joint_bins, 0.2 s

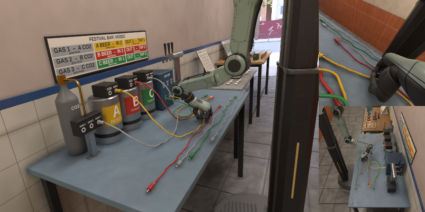R joints 17 0 75 -22 -107 165, 302 -176 800, 1 -22 -98, -100 -4 0, 0, tips 20 50 126, 25 62 131, 8 53 76, -14 52 67. Torso joints 838. Base. Camera 130 1064 1309, 32 -90 -31, -95 -31 -9

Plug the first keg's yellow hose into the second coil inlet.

129 129 126 130 127 130 1 128 128 128 128 128 128 128 128 128 128 128 128 128 128 128 128
